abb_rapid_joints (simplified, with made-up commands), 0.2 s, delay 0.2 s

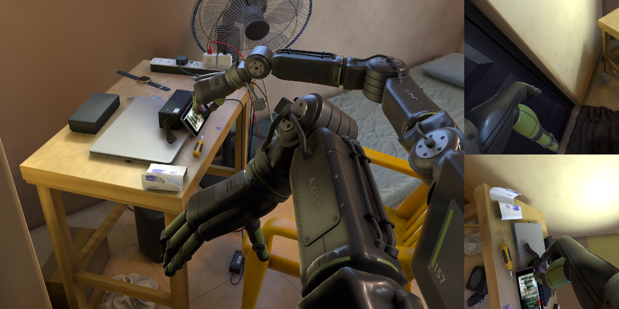R joints 46 92 -47 76 90 -38 -44, 468 -694 120, 22 -51 -83, 95 31 7, 6, tips 15 31 124, 16 60 125, 6 45 63, -10 43 56, -22 42 51. L joints 119 16 -84 105 83 -95 88, 426 -18 275, 0 0 -100, -100 0 0, 96, tips 15 12 123, 21 -106 124, 4 -106 125, -13 -107 122, -28 -104 102. Torso joints 241. Camera 425 415 721, -3 -83 -56, -100 2 2
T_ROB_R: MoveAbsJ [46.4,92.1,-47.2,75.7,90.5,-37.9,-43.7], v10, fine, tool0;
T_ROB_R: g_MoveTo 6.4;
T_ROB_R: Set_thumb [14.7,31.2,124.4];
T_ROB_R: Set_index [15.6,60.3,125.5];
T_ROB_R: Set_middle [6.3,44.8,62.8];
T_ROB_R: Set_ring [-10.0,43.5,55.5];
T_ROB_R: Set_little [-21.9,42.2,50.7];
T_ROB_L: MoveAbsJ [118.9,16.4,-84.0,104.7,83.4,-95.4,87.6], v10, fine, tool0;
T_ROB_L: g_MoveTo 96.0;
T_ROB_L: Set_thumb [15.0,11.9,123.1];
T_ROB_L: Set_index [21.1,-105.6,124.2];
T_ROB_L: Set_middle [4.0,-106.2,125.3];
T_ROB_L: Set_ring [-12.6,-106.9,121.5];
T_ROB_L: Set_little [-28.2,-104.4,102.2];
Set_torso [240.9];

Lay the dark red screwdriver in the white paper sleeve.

T_ROB_R: MoveAbsJ [47.2,91.8,-47.1,77.9,107.5,-41.3,-67.2], v150, fine, tool0;
T_ROB_R: g_MoveTo 0.0;
T_ROB_R: Set_thumb [16.6,53.1,116.5];
T_ROB_R: Set_index [18.9,38.2,116.5];
T_ROB_R: Set_middle [6.3,44.8,61.8];
T_ROB_R: Set_ring [-10.1,43.7,55.4];
T_ROB_R: Set_little [-21.5,41.9,51.1];
